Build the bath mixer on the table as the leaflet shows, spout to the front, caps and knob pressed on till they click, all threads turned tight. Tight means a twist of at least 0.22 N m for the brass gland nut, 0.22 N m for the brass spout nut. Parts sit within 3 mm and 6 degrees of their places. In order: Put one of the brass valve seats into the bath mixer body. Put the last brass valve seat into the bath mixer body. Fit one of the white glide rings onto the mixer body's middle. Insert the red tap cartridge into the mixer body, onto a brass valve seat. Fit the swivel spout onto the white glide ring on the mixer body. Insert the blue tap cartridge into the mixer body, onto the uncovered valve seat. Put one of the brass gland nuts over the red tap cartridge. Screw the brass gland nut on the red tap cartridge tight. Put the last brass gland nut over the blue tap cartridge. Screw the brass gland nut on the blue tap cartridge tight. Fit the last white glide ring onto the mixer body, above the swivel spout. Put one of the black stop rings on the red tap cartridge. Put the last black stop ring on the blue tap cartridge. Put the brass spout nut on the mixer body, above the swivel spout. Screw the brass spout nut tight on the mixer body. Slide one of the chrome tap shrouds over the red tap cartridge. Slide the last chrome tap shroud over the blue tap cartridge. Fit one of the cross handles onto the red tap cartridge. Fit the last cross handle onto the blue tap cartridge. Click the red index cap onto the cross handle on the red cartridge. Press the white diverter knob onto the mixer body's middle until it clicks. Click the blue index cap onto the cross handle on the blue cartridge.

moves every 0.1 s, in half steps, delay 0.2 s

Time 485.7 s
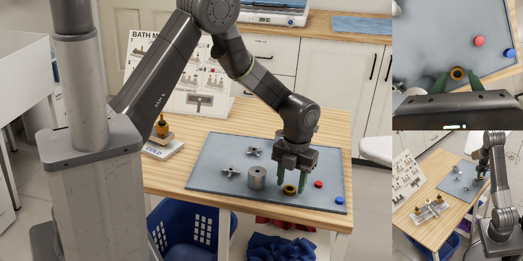C531 R567683471500600500580500441050e508554456

hold
hold
R498500499500500500474
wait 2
R497498500
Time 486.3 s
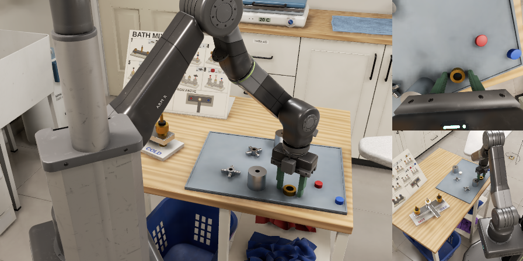C531 R567686471500600500580500441050e509555457

hold
hold
R497484500500498500500
R495460503
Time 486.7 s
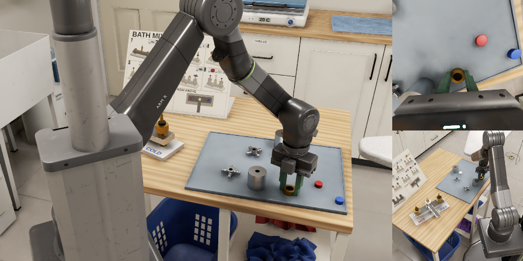C531 R567686471500600500580500441032e509555457

R481436513500496500500
R460424529500490500500
R443426543500488500500
R431436552500488500500
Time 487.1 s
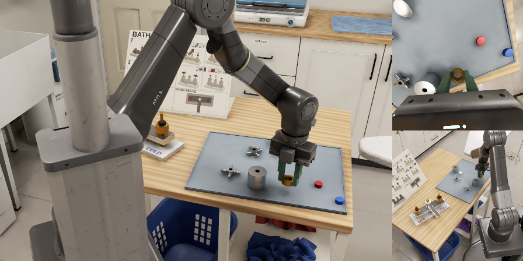C531 R564676473500600500582500443032e504551455

R424448556500488500500
R420456558500488500500
R417460558499488502500
R414464559499488502500
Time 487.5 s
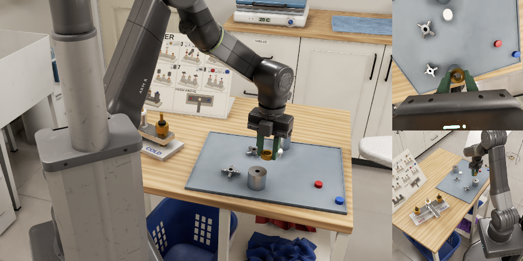C531 R549663485501600500587499451032e490541456

R414468559502488501500
R414470559502488501500
R414472559500488500500
R413474557500488500500
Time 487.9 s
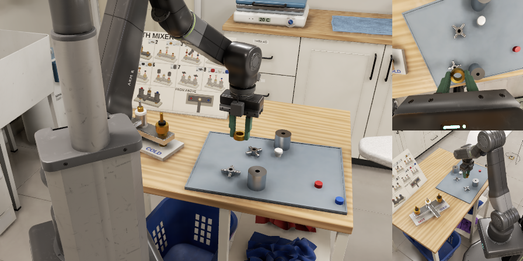C531 R531656498500600500591500459032e476536457

R411474556502488501500
R411476556502488501500
R410478558502486501500
R410480558500486500500
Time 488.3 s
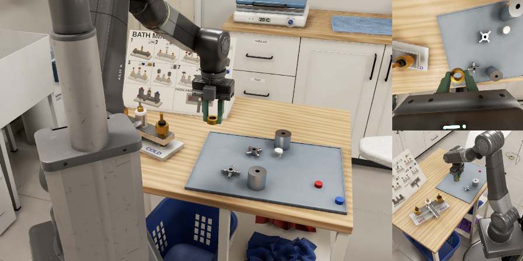C531 R512650511500600500595500468032e465533458

R410480555500488500500
R408482554502488501500
R410482555502488501500
R410484555502488501500
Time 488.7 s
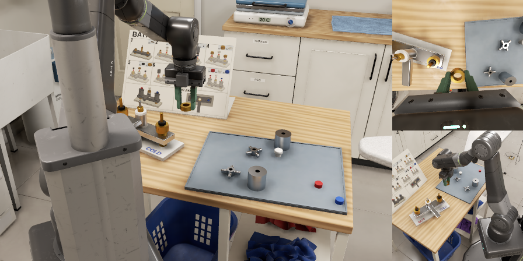C531 R492646523501600500597499477032e456532459

R407488552499488502500
R407490552500488500500
R411498548502490501500
R418506541502492501500
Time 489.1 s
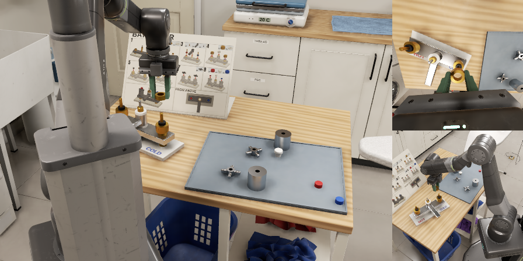C531 R472643536501600499599499486032e448532463

R440516531
R470526514
R492522504
hold
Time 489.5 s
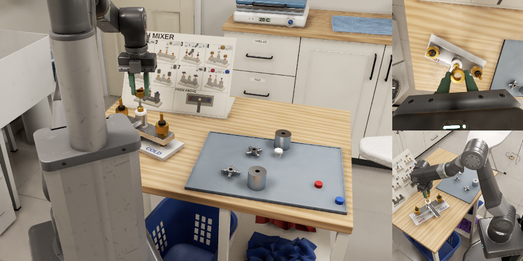C531 R457646544501600500600499491032e441535468

R500500497
hold
hold
hold
hold
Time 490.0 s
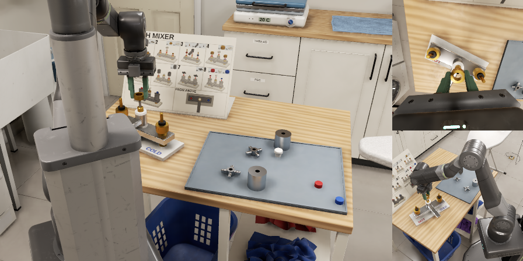C531 R457648544500600500600500491032e441536470

R501496496
hold
R501498496
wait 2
R498512496
R499524494
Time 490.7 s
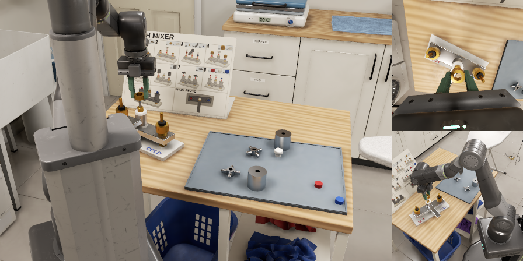C531 R457648544500600500600500491032e441536470

R498528496
R500524497
R500520497
R500516497
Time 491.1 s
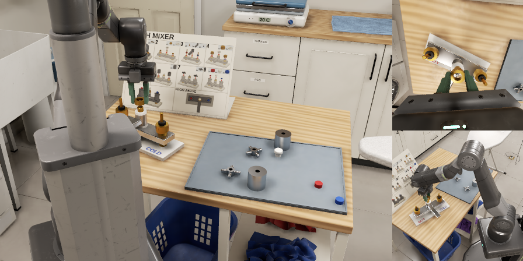C531 R457653544500600500600500491032e441537472

R500516497
R500516497
hold
hold
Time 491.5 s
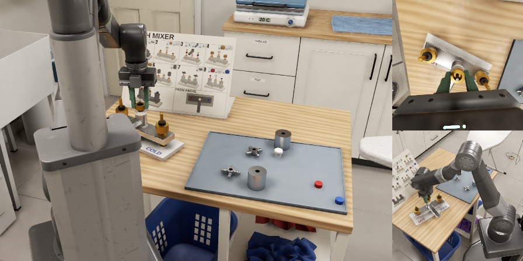C531 R457657544500600500600500491032e441538474

hold
R500498497500514500500
R500498497500534500500
R500498497500566500500
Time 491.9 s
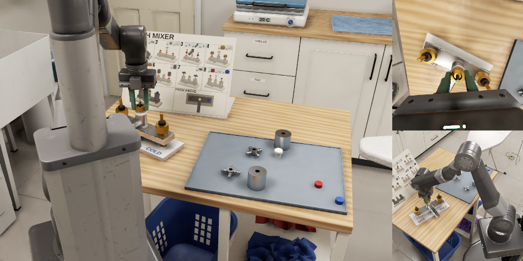C531 R457658544500600500599500489031e441539475

R500498497500592500500
R500498497500604500500
R501498496500606500500
R501498496500606500500
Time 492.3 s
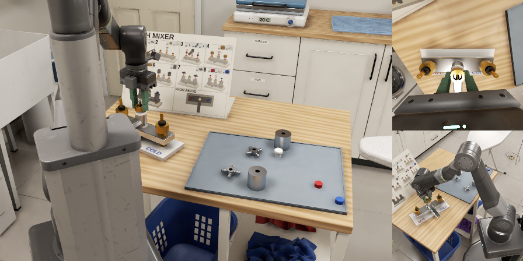C531 R457658544500600500579500439031e441539475

R501498496500606500500
R501498496500606500500
R501498496500606500500
R501498496500606500500
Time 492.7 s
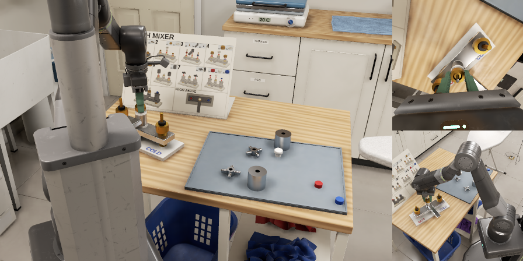C531 R457658544500600500512500401031e441539475

R501498496500606500500
R501498496500606500500
R501498496500604500500
R501498496500588500500
